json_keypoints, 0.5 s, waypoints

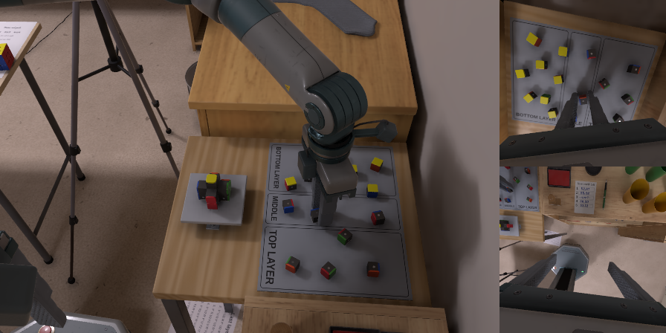R 422 -132 1196, 0 0 -100, 0 -100 0, 128. L 659 299 883, 0 -1 -100, 39 -92 1, 26. Base. Camera 648 -196 1603, -14 62 -77, 98 17 -5
{"right": {"points": [422.5, -131.3, 1316.3, 422.3, -57.5, 1196.1, 422.2, -205.5, 1196.4]}, "left": {"points": [658.5, 300.1, 1002.9, 667.4, 278.2, 883.1, 649.6, 320.6, 882.8]}, "base": [0.0, 0.0, 0.000]}

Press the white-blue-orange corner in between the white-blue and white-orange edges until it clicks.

{"right": {"points": [422.1, -131.4, 1316.3, 422.0, -57.6, 1196.2, 421.9, -205.6, 1196.4]}, "left": {"points": [658.5, 299.7, 1000.9, 664.9, 284.2, 881.0, 652.5, 313.7, 880.8]}, "base": [-0.3, 0.0, 0.000]}
